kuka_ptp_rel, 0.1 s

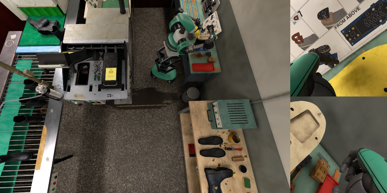R joints 139 26 -116 104 85 -89 74, 510 -114 1075, -9 -36 -93, 98 -19 -2, 16, tips 17 25 107, 17 69 107, 6 44 74, -10 40 66, -21 39 59. L joints 85 64 -93 93 66 -41 29, 588 306 827, 0 0 -100, -98 18 0, 96, tips 15 12 123, 23 -106 124, 6 -106 125, -10 -40 66, -21 -39 60. Torso joints 229. Base. Camera -711 -1116 2448, 7 26 -96, 98 -21 1

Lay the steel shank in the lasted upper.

R: PTP_REL {A1 -0.65, A2 1.89, A3 -0.78, A4 -1.47, A5 -1.41, A6 1.15, A7 -2.77}
R: GRIP(16.1)
L: PTP_REL {A1 -0.07, A2 -0.03, A3 -0.03, A4 -0.09, A5 0.02, A6 0.09, A7 -0.04}
